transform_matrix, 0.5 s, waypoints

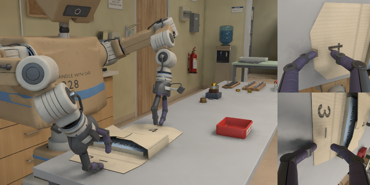R 399 -286 29, 2 67 -74, 2 74 67, 29, tips 0 -23 146, 0 23 146. L 385 93 27, 0 -26 -96, -2 -96 26, 30, tips 0 23 146, 0 -23 147. Base. Camera 826 -891 338, -46 87 -19, 88 47 0
right matrix: -1.000 0.020 0.016 0.399 0.026 0.744 0.668 -0.286 0.001 0.668 -0.744 0.029; gripper: 0.029; thumb: 0.000 -0.023 0.146; index: 0.000 0.023 0.146
left matrix: 1.000 -0.020 -0.005 0.385 -0.020 -0.965 -0.263 0.093 0.000 0.263 -0.965 0.027; gripper: 0.030; thumb: 0.000 0.023 0.146; index: 0.000 -0.023 0.147
base: 0.000 0.000 0.000

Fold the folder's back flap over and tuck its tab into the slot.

right matrix: -1.000 0.012 0.011 0.398 0.016 0.743 0.669 -0.284 0.000 0.669 -0.743 0.029; gripper: 0.032; thumb: 0.000 -0.026 0.147
left matrix: 1.000 -0.017 -0.012 0.385 -0.020 -0.893 -0.450 0.107 -0.003 0.451 -0.893 0.025; gripper: 0.026; index: 0.000 -0.020 0.146
